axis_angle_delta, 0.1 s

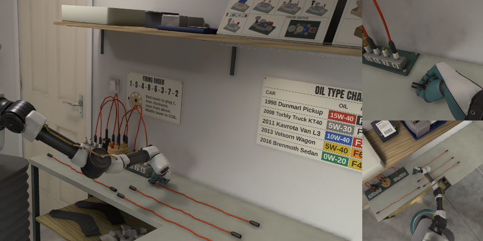R 517 -572 814, 25 53 -81, 90 -43 0, 4, tips 17 32 125, 16 57 126, 7 44 72, -10 40 64, -21 39 58. Base. Camera -1237 -1083 1595, 94 21 -25, 24 -97 6

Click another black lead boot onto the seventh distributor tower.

position: 0.0 0.1 -0.2; gripper: 0.0; thumb: 0.0 1.8 -0.6; index: 0.3 -1.8 -0.7; middle: 0.0 0.0 -0.3; ring: 0.0 0.0 -0.3; little: 0.1 0.1 -0.3
base: 0.0 0.0 0.0
